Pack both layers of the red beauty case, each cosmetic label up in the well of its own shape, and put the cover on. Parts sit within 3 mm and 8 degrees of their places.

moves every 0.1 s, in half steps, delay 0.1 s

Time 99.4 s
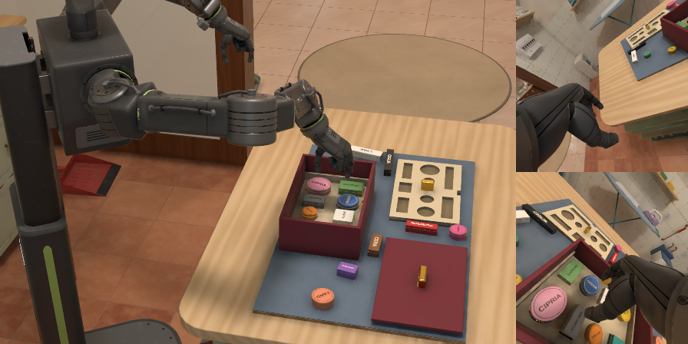C533 R538767659492600502597508478037t513505604i512573605m506536562r491534555l482533550e493697595 L482744758500600500401500487032t513492604i512430606m505463562r491466555l482467550e400703803

R512486502503500496500t500505500i500495500
R527474505507500493500
R559466513516498489500t500505500i500495500
R588466519525498485500t500504500i500496500
R617476527535498478500t500502500e511518516
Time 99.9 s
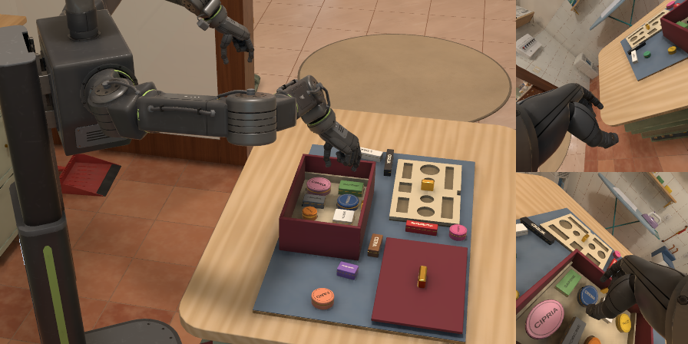C533 R547762661497599510598505479028t513511604i512566605m506536562r491534555l482533550e493697595 L482744758500600500401500487032t513492604i512430606m505463562r491466555l482467550e400703803

R635488530540498473500t500506499i501493499m500500499r500500499l500500499e517526528
R644496534542498472500t499500500i500499500m499500500r500501500l501500500e521536539
R646500533544498472500t500501500i500501500e525542552
R643500532544498472500m500500501r500500501l500500501e527552562
R633504530542498472500e527554572
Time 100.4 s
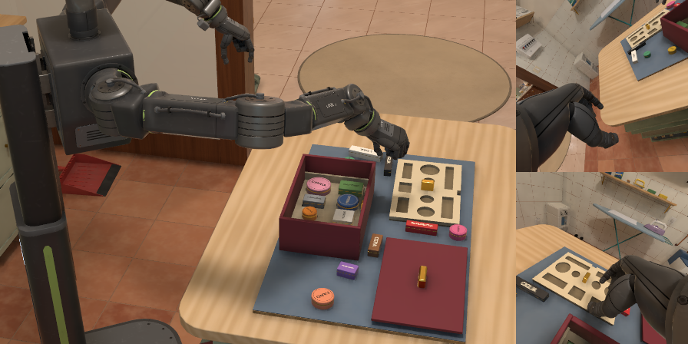C533 R578761669513591539598494481024t513514604i513564605m505536562r491534555l482533550e498704604 L482744758500600500401500487032t513492604i512430606m505463562r491466555l482467550e400703803

R610516523533498476500i500501500
R582530518526500481500
R549550510
R524566505
R506574499
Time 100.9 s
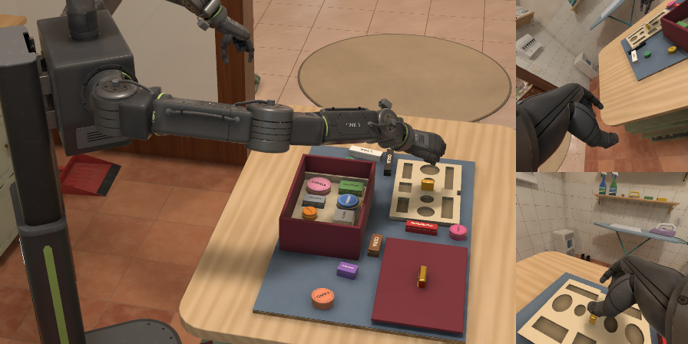C533 R595767674522581555597487480024t513514604i513565605m505536563r491534556l482533550e501713615 L482744758500600500401500487032t513492604i512430606m505463562r491466555l482467550e399703803

R500570500
R498554500
R496536499502500498500
R496518499
hold
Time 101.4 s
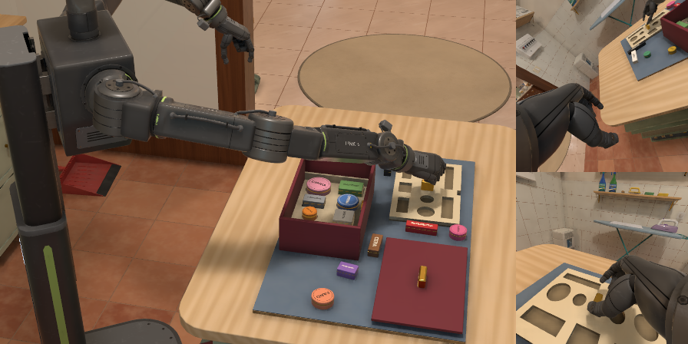C533 R596779674523580555597486480024t513514604i513565605m505536563r491534556l482533550e500722621 L482744758500600500401500487032t513492604i512430606m505463562r491466555l482467550e399703803

hold
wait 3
R494498497
R493498497
hold
hold
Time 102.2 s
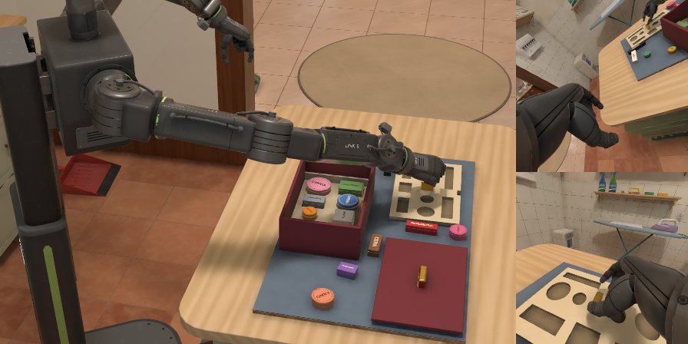C533 R596780674523580556597486480024t513514604i513565605m505536563r491534556l482533550e500723621 L482744758500600500401500487032t513492604i512430606m505463562r491466555l482467550e399703803

hold
R494516499
R494534499
R496540499
R496530499
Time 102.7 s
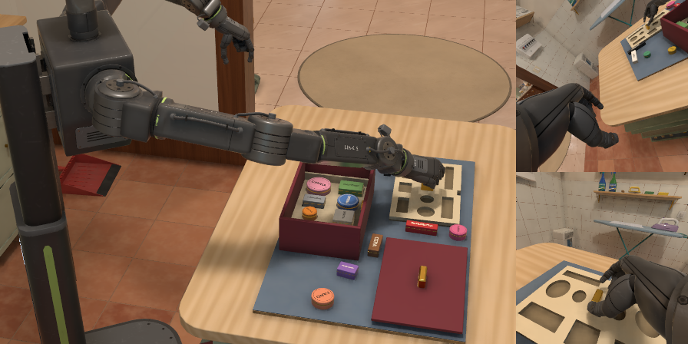C533 R596783674523580556597486480024t513514604i513565605m505536563r491534556l482533550e500726623 L482744758500600500401500487032t513492604i512430606m505463562r491466555l482467550e399703803

R496516499
hold
hold
hold
Rt500503500i500497500
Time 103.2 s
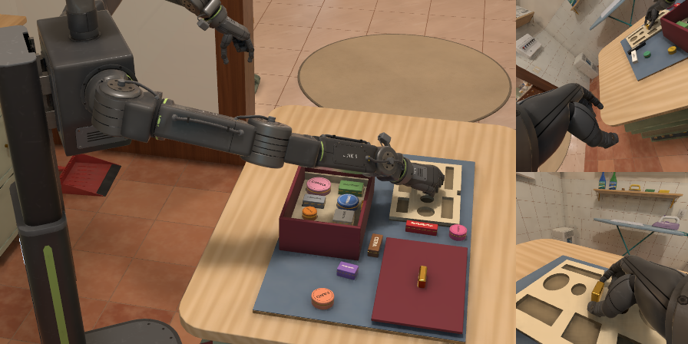C533 R596787674523580556597486480024t513514604i513565605m505536563r491534556l482533550e499728625 L482744758500600500401500487032t513492604i512430606m505463562r491466555l482467550e399703803

Rt500505500i500495500
hold
Rt500504500i500495500
Rt500504500i500495500
Rt500501500i500495500
Rt500502499i500497499r500500499l501500499
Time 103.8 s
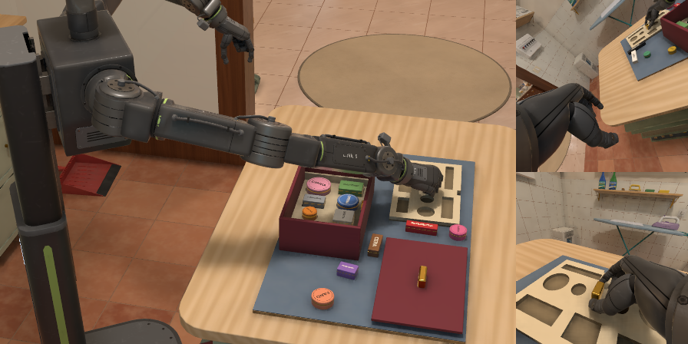C533 R596787674523580556597486480017t513519604i513559606m505536563r491534556l482533550e499728625 L482744758500600500401500487032t513492604i512430606m505463562r491466555l482467550e399703803

Rt500507498i501493498m500500498r500500498l501500498
R494496499t501510498i502490497m500500497r500500497
R494488499i501491498l501500498e502490500
R494478499i501490498m500500497r500500498l501500498e503482494
R494456499t501510498m500500497r500500498
R492438498i501491498r500500498l500500498
R485418493m500500497r500500498l500500498
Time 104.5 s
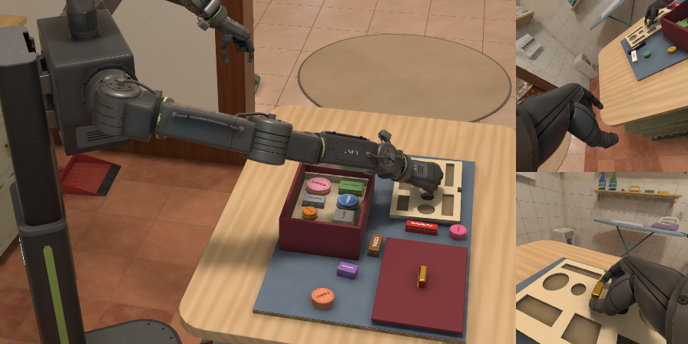C533 R596783674523580555597486480015t513519604i513558605m505537558r492534552l483533547e500723622 L482744758500600500401500487032t513492604i512430606m505463562r491466555l482467550e399703803

R473410491498500502500
R453404481m500500497r500500498l500500498
R432404472497500504500e482436403
R411408464497500504500e472438393
R398416458497500506500m500501499r500501498l500501499
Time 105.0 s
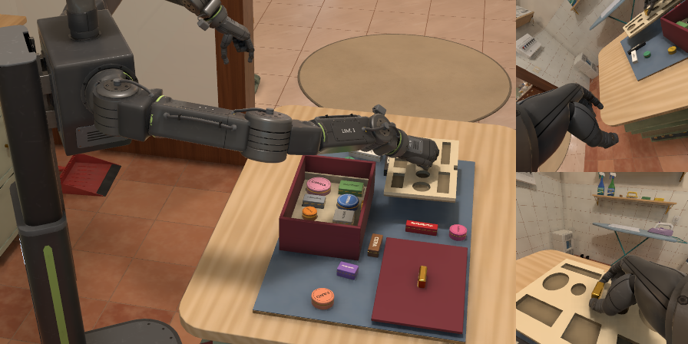C533 R588764670523581554597486479015t513520604i513558605m505537554r492533549l482533544e498711603 L482744758500600500401500487032t513492604i512430606m505463562r491466555l482467550e399703803

R390434456497500507500
R389452454497500507500
R387472453495498507500
R389486454495498507500e444488422
R387496453495498507500
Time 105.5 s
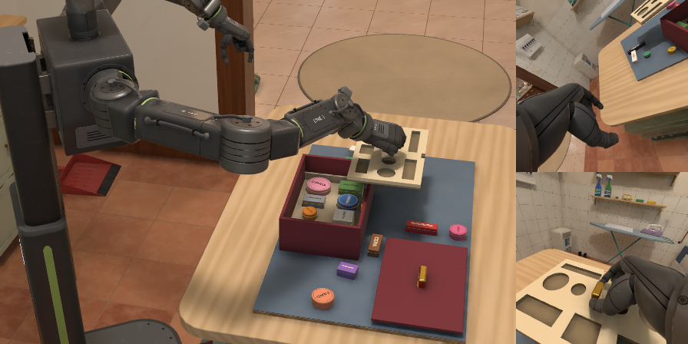C533 R566752660521583551597489478016t513520604i513558605m505537553r492534548l482534543e486705582 L482744758500600500401500487032t513492604i512430606m505463562r491466555l482467550e399703803

R388500456497500507500m500500499r500501499l500501499
R390500456497500507500
R396500459497500507500
R413500465497500507500
R432500472497498506500
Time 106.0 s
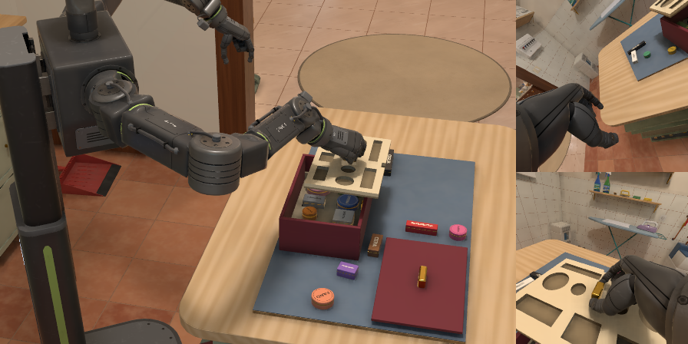C533 R545752652518585549597492478016t513520604i513558605m505537552r492535547l482535542e476706570 L482744758500600500401500487032t513492604i512430606m505463562r491466555l482467550e400703803

R456502483
R475504491497498504500
R488512498
R496520499
R498522500
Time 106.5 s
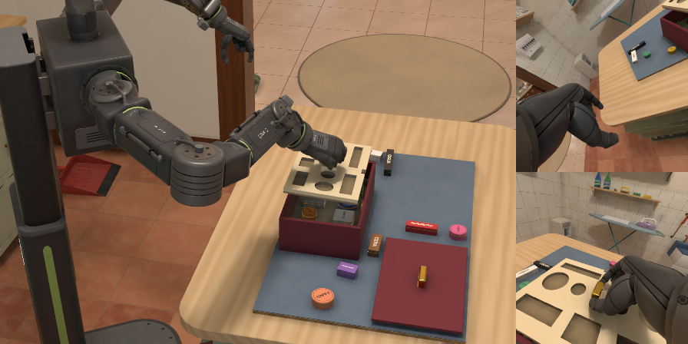C533 R536753648516587548598494479016t513520604i513558605m505537552r492535547l482535542e470708566 L482744758500600500401500487032t513492604i512430606m505463562r491466555l482467550e400703803

R498518498
R496510499
R496504499
hold
hold
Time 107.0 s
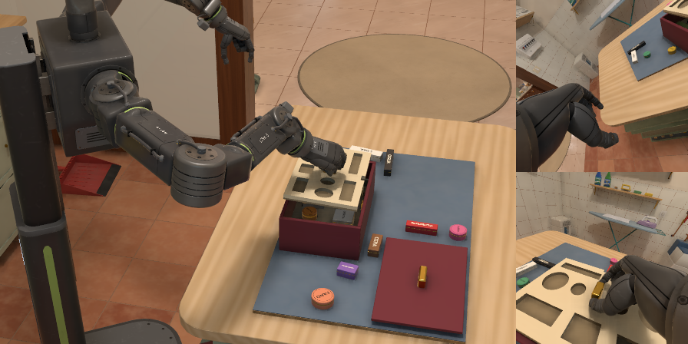C533 R536757648515587547598494479016t513520604i513558605m505537552r492535547l482535542e470709566 L482744758500600500401500487032t513492604i512430606m505463562r491466555l482467550e400703803

hold
hold
R500498500
hold
R500498502
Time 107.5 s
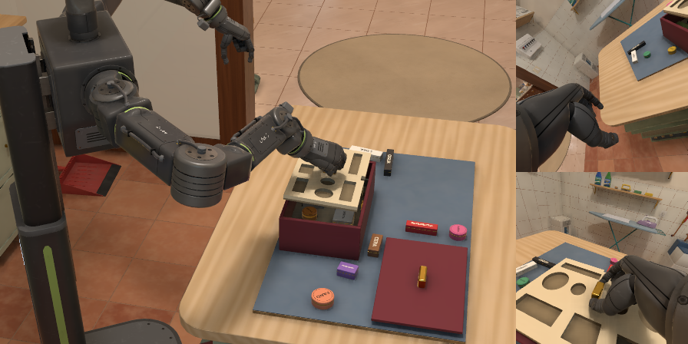C533 R536757648515587547598494479016t513520604i513558605m505537552r492535547l482535542e470709566 L482744758500600500401500487032t513492604i512430606m505463562r491466555l482467550e400703803

hold
hold
hold
R498504500500500502500
R498512502499500504500e507494507
R498518502
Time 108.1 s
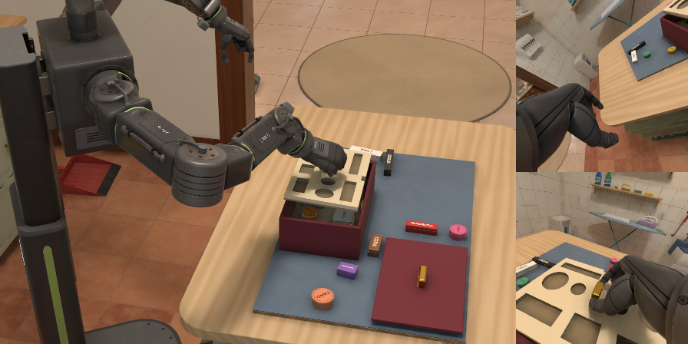C533 R536758648514587547598495479016t513520604i513558605m505537552r492535547l482535542e471708566 L482744758500600500401500487032t513492604i512430606m505463562r491466555l482467550e400703803

R498518500498500502500
R500518498
R503516496
R500520498499500496500
R496522499498500491500
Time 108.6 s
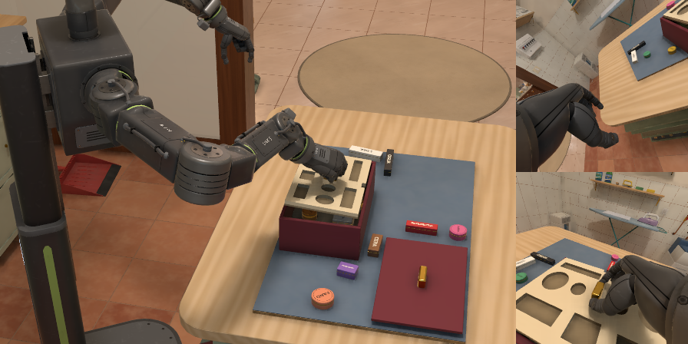C533 R537762648514587546598496479016t513520604i513558605m505537552r492535547l482535542e472708567 L482744758500600500401500487032t513492604i512430606m505463562r491466555l482467550e400703803

R493522503498500489500
R491518504498500487500
R493512507
R497508507501500494500
R499508504507500497500
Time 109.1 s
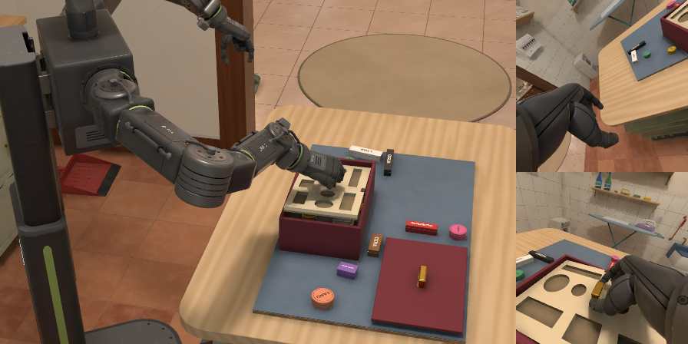C533 R536766649520587545597489479016t512519604i513558605m505537552r492535547l482535542e472710568 L482744758500600500401500487032t513492604i512430606m505463562r491466555l482467550e400703803

R498510498511500496500
R497514493515500497500
R495516493515500497500
R495512493511500498500
hold
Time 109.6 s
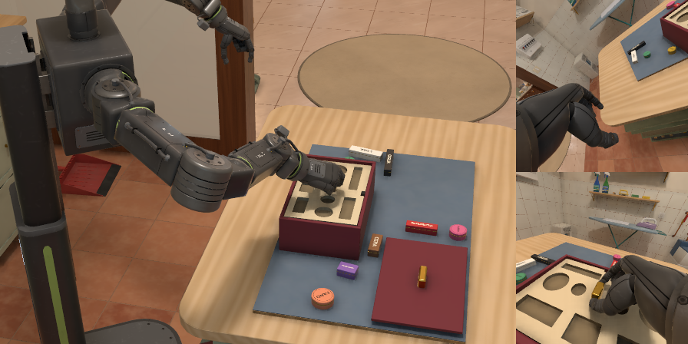C533 R536769648522582553597488478016t512519604i513558605m505537552r492535547l482535542e471712567 L482744758500600500401500487032t513492604i512430606m505463562r491466555l482467550e400703803

hold
R498498500
hold
R498500500
R498504500
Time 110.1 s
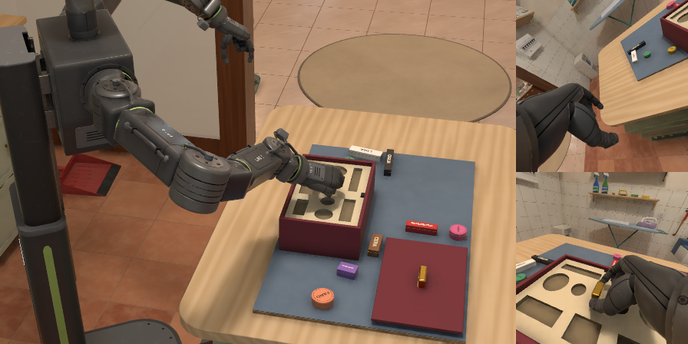C533 R536770648522581554597488478016t512519604i513558605m505537552r492535547l482535542e470712566 L482744758500600500401500487032t513492604i512430606m505463562r491466555l482467550e400703803

R496510499
R496518499
R498524500
R498524500
R498520500
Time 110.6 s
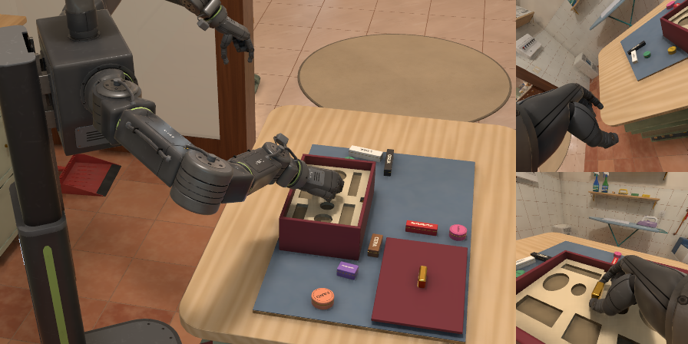C533 R536774648522581554597488478016t512519604i513558605m505537552r492535547l482535542e471713567 L482744758500600500401500487032t513492604i512430606m505463562r491466555l482467550e400703803

R498514500
R498508500
R498502500
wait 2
Rt501505499i501496499
Rt499500500i500499500
Rt500499500i500501500
Rt500498500i500501500
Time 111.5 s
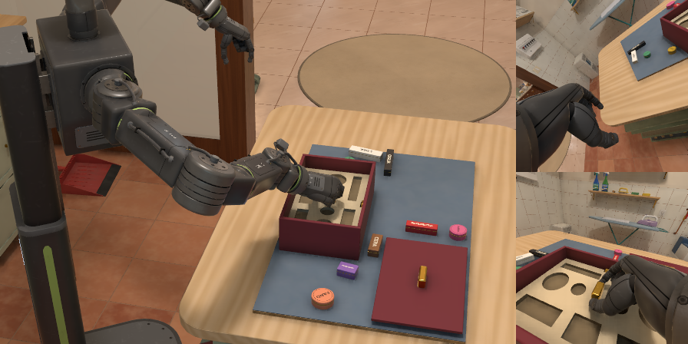C533 R536776648522581554597488478019t512518604i513560605m505537552r492535547l482535542e472714568 L482744758500600500401500487032t513492604i512430606m505463562r491466555l482467550e400703803

R498500502t500498500i500502500
Rt500498500i500502500
hold
Ri500502500m500499504r500499502l500499503
R498492500m500499505r500499505
R498482500m500500505r500499504l501498505
R498460500m500500505l500499503
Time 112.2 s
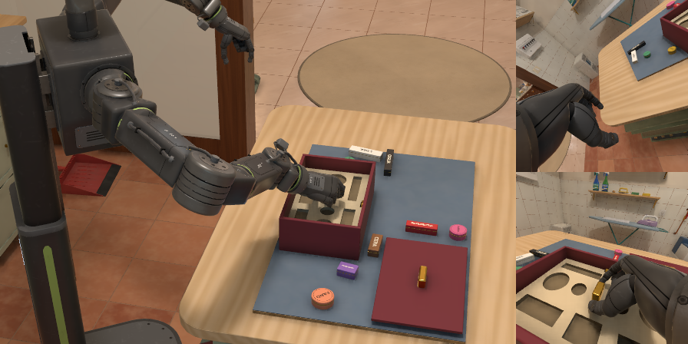C533 R536775648522581554597488478021t512516604i513563605m505537557r492534551l482533546e472714567 L482744758500600500401500487032t513492604i512430606m505463562r491466555l482467550e400703803

R499436504500498500500m500500505r500501503
R505424515496490499500r500500503l500500501
R513426535492480498500r499500503l501500501e518472510
R525444562484466499500r500499502l501500502
R538466589478454498500m500500501
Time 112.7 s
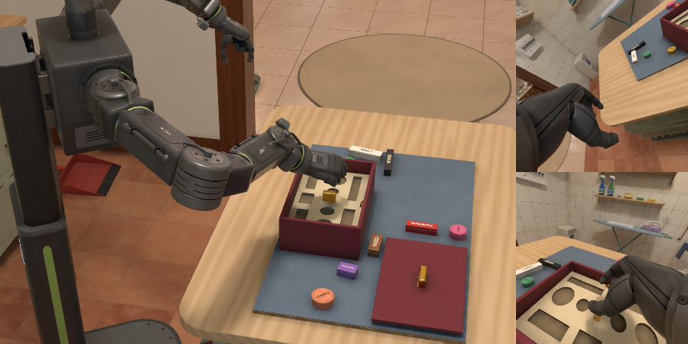C533 R538762653517584552598487488021t512516604i513563605m505536562r492534555l482533549e473709568 L482744758500600500401500487032t513492604i512430606m505463562r491466555l482467550e400703803

R546482611473442495500r500500501
R551492624471436492500l500500501
R550494628470432488500e588452621
R550496630471432484500
R550494628473432481500
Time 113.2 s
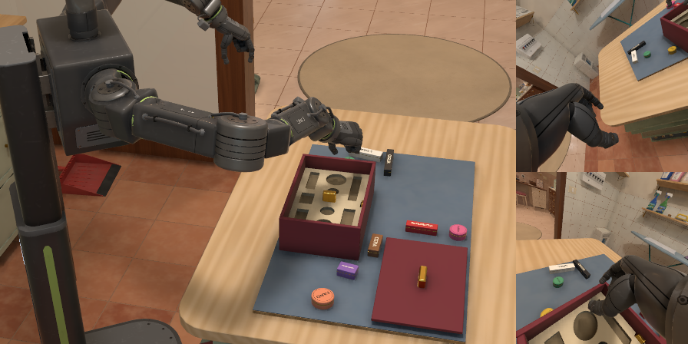C533 R548761678501593536592485537021t512516604i513563605m505536563r492534556l482533550e492701590 L482744758500600500401500487032t513492604i512430606m505463562r491466555l482467550e400703803

R552494628476434477500e558478644
R552492628479434473500e547514637
R550496628481434472500
R544502619485438473500
R537512603490446476500
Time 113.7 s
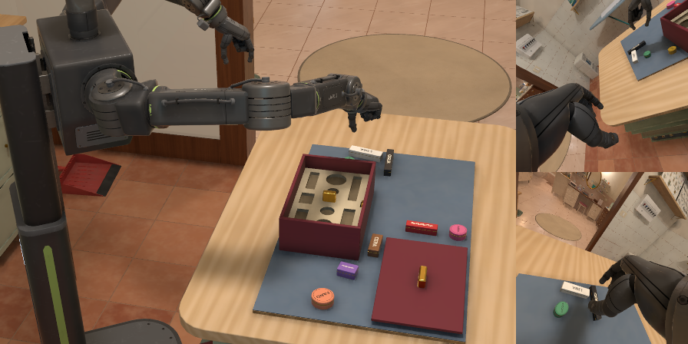C533 R559760706504598521559481579021t512516604i513563605m505536563r492534556l482533550e501704620 L482744758500600500401500487032t513492604i512430606m505463562r491466555l482467550e400703803

R526530576494458480500
R514548545496474487500
R506568522499486494500
R501582506
R500586500
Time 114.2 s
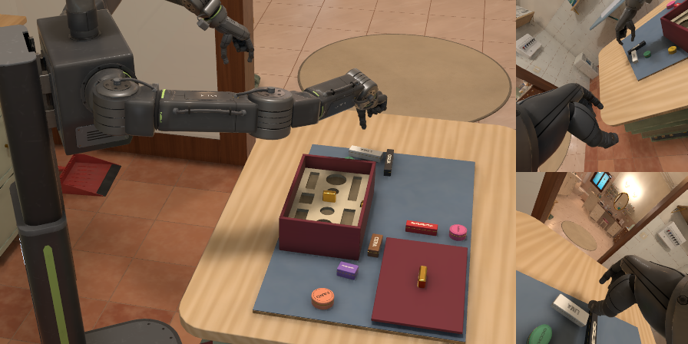C533 R563768717508598519540480589021t512516604i513563605m505536563r492534556l482533550e501715633 L482744758500600500401500487032t513492604i512430606m505463562r491466555l482467550e399703803

R498578498
R496562497
R496544497
R496524497
R496510497
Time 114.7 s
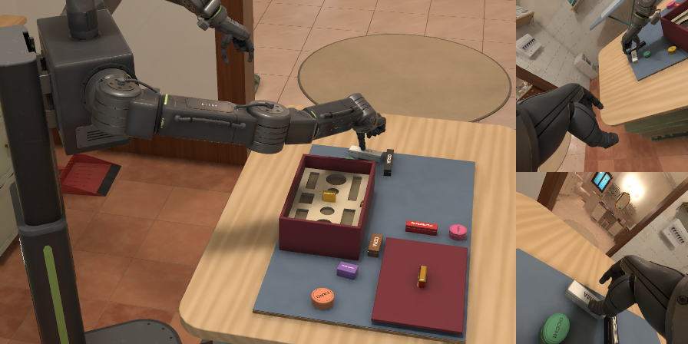C533 R564783717508598519540479589021t512516604i513563605m505536563r492534556l482533550e499727639 L482744758500600500401500487032t513492604i512430606m505463562r491466555l482467550e399703803

hold
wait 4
R497498495
hold
hold
hold
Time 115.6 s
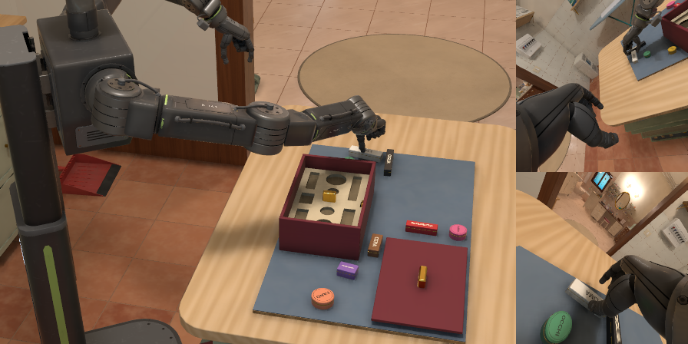C533 R564784716508598519540479589021t512516604i513563605m505536563r492534556l482533550e499727638 L482744758500600500401500487032t513492604i512430606m505463562r491466555l482467550e399703803

R496514497
R496530497
R498534498
R498526498
R496516497
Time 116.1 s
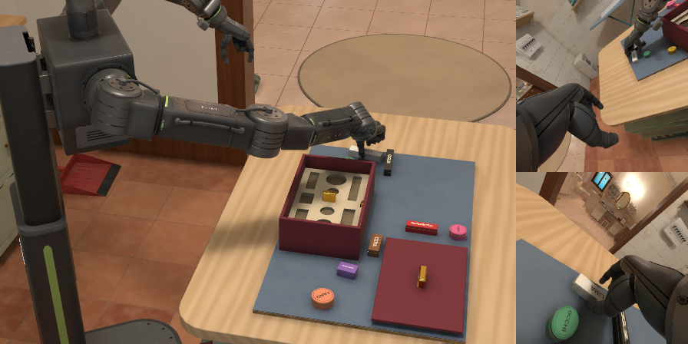C533 R564788716508598519540479589021t512516604i513563605m505536563r492534556l482533550e498730640 L482744758500600500401500487032t513492604i512430606m505463562r491466555l482467550e399703803

hold
hold
hold
Rt500502500i500497500
Rt500505500i500495500
hold
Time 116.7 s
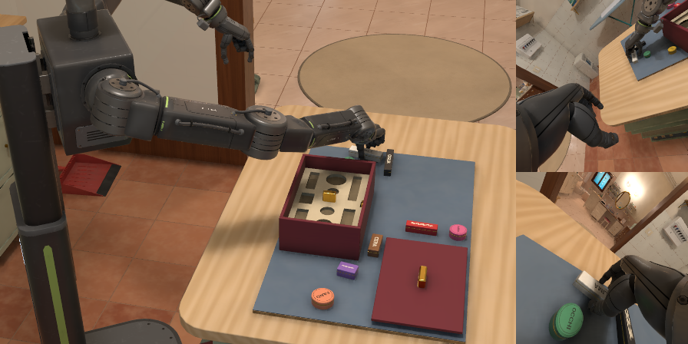C533 R564790716508598519540479589020t512517604i513561605m505536563r492534556l482533550e497731641 L482744758500600500401500487032t513492604i512430606m505463562r491466555l482467550e399703803

Rt500504500i500495500
Rt500503500i500495500
Rt500503500i500495500
Rt500499500i500499500
Rt501504499i501495498m500500499r500500499
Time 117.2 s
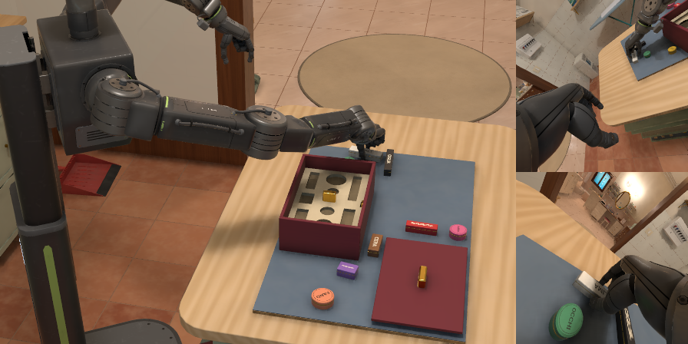C533 R564790716508598519540479589013t512521604i513556606m506536563r492534556l482533550e497731641 L482744758500600500401500487032t513492604i512430606m505463562r491466555l482467550e399703803

Rt501509498i502491497m500500497r500500498l500500498
Rt501512497i502489497r500500497l501500498
R498496498m500500497
R498486498500500498500m500500497r500500498l501500498e504486501
R496472497r500500498
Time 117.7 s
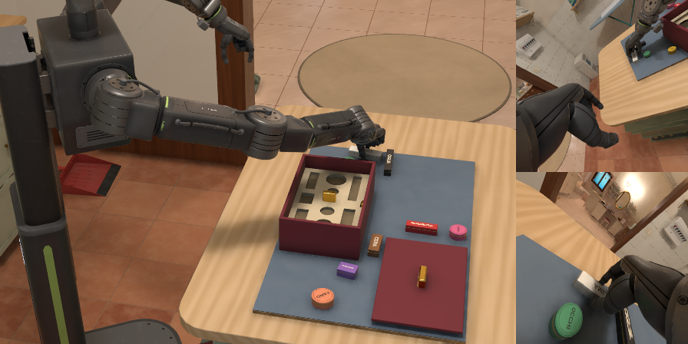C533 R564790716508598519540479589011t513522604i514554605m506537559r492534553l483533548e497731641 L482744758500600500401500487032t513492604i512430606m505463562r491466555l482467550e399703803

R497446495i501489497m500500497r500500498l500500498
R494422489500504500500
R491398472500512500500m500500497r500500498l500500498
R486390448502524500500
R477402418504536501500e508368398 Le504502499
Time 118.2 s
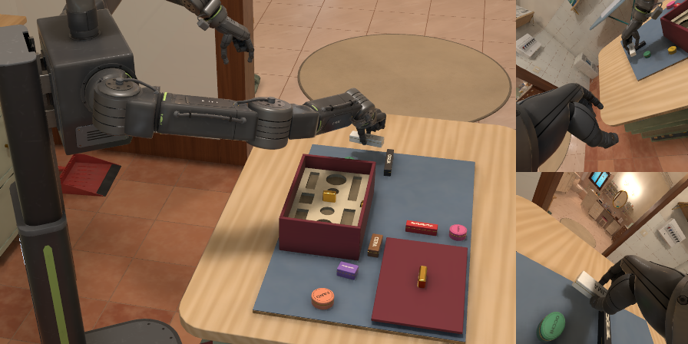C533 R563773713511598518545479587011t513522604i513554605m506537554r492533550l482533545e502716630 L482744758500600500401500487032t513492604i512430606m505463562r491466555l482467550e399703803

R470420392506546503500t501511497i501490497m500501498r500501498l500501498e493374391
R464448373505554505500e478408382
R461470364506560503500e468470370
R460486360506564501500e461508368
R463492356508566500500r500501499l500501500e455526377
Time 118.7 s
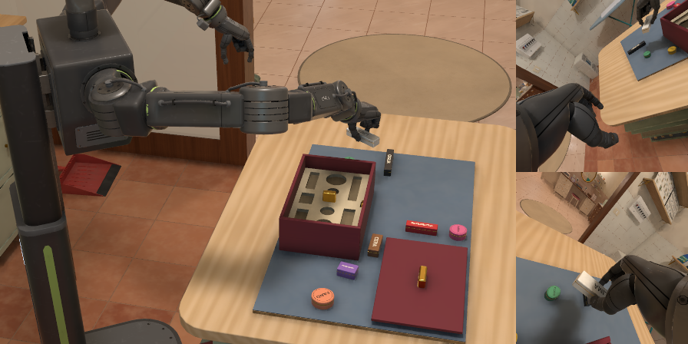C533 R557762687516597517575477561011t513522604i513554605m506538553r492534548l482534543e497701602 L482744758500600500401500487032t513492604i512430606m505463562r491466555l482467550e399703803

R465494355509568498500e449526388
R466496353507568497500
R464498352505568497500
R464500352505568497500
R465500357503566496500
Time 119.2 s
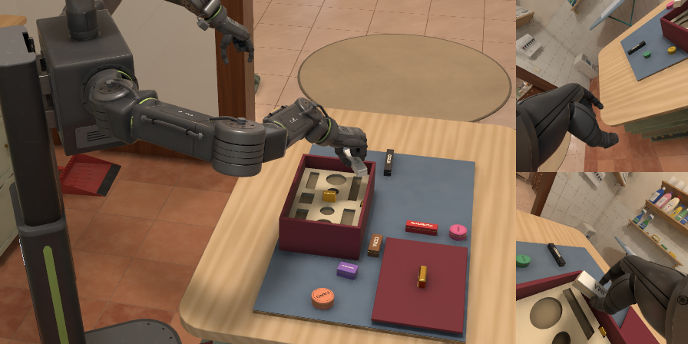C533 R550761655526596512595473516011t513522604i513554605m506538553r492535547l482535543e484706579 L482744758500600500401500487032t513492604i512430606m505463562r491466555l482467550e400703803

R466500363503564496500
R470502382500556498500e454508454
R476504406500544498500e466504467
R484514438500530500500e483504484
R493528464e495506495
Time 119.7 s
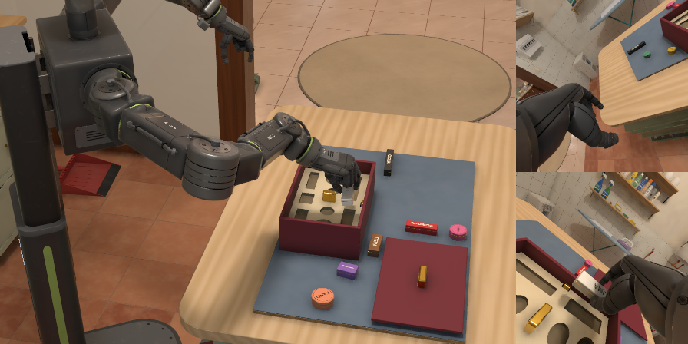C533 R544762631531595503593471480011t513522604i513554605m506538553r492535547l482535543e474708569 L482744758500600500401500487032t513492604i512430606m505463562r491466555l482467550e400703803

R497542485498508500500
R499550494
R496548497
R498534500
R498520500
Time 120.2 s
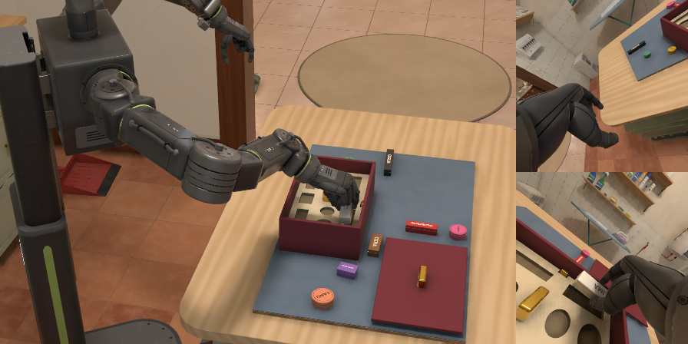C533 R544771629531595502593470477011t513522604i513554605m506538553r492535547l482535543e475710570 L482744758500600500401500487032t513492604i512430606m505463562r491466555l482467550e400703803

hold
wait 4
R498498502
hold
hold
hold
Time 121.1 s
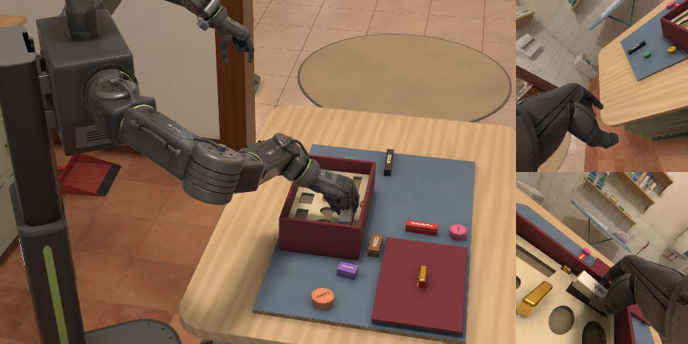C533 R544773630531595502593470477011t513522604i513554605m506538553r492535547l482535543e476711571 L482744758500600500401500487032t513492604i512430606m505463562r491466555l482467550e400703803

R500504502
R500510502
R500514502502500498500
R498512500
R496508499
R494504499500500502500
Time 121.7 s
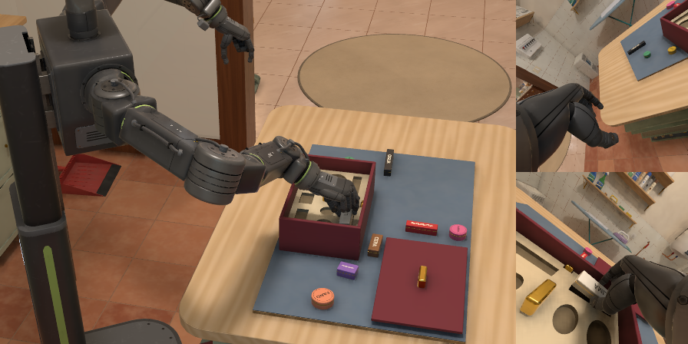C533 R544775630531595502593470476011t513522604i513554605m506538553r492535547l482535543e477712571 L482744758500600500401500487032t513492604i512430606m505463562r491466555l482467550e400703803

R496502497500500508500
R501502496501498516500
R505502497498498520500
R504502501494500521500
R502500502489500514500
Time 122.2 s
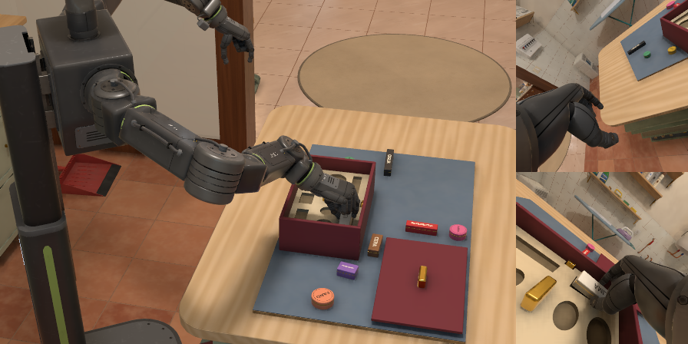C533 R544777629522597502595479477011t513522604i513554605m506538553r492535547l482535543e477711572 L482744758500600500401500487032t513492604i512430606m505463562r491466555l482467550e400703803

R501498504490500508500
R499496504493500503500
hold
R498498502498500500500
hold
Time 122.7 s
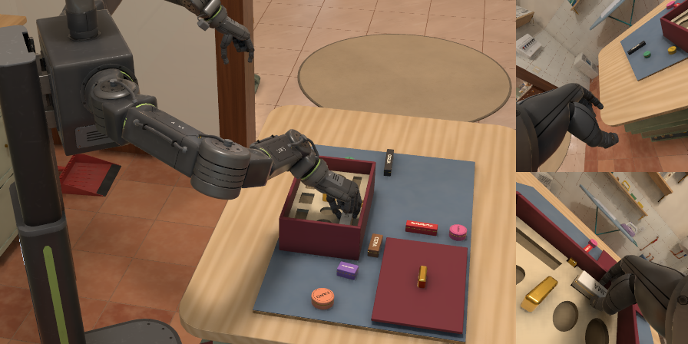C533 R544777630517598497596483478011t513522604i513554605m506538553r492535547l482535543e479710574 L482744758500600500401500487032t513492604i512430606m505463562r491466555l482467550e400703803

hold
Rt501508498i501492498r499501500
Rt500503499i500497499r500501500
Rt500499500i500501500r500499500
Rt500499500i500501500r500499500
Rt500498500i500502500
Rt500498500i500502500
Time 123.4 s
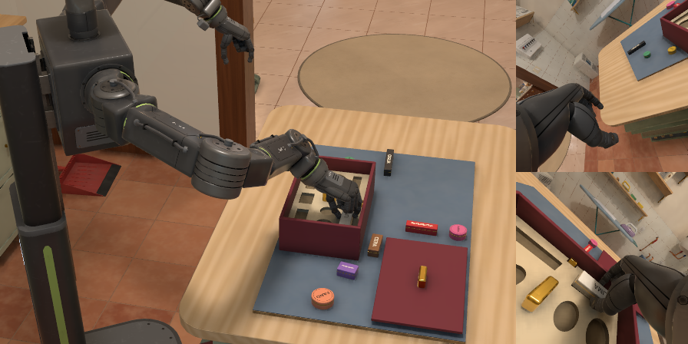C533 R544777630517598497596482478014t513520604i513556605m506538553r492535547l482535543e480710574 L482744758500600500401500487032t513492604i512430606m505463562r491466555l482467550e400703803

hold
Ri500502500
R498496500
R498488500i500502500
R498476500
R500454500i500503500e497482495
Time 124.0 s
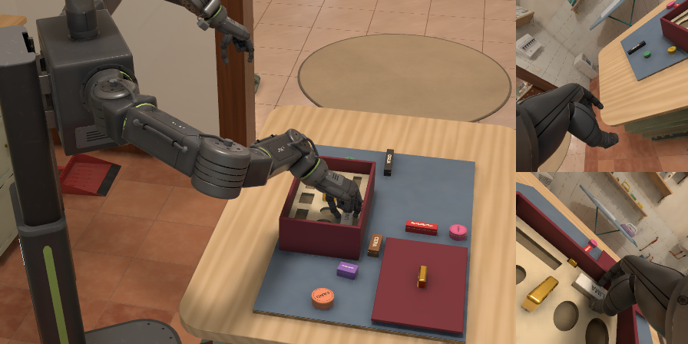C533 R544776630517598497596482478016t512519604i513557605m506538553r492535547l482535543e479710574 L482744758500600500401500487032t513492604i512430606m505463562r491466555l482467550e400703803

R501438504
R508438522502500500500m500499503r500500502l500499502
R516454544504498501500m500499506r500499505l500499503
R530472575506498499500m500498506l500499502
R542486600508498500500m500500505l501498503e563488575
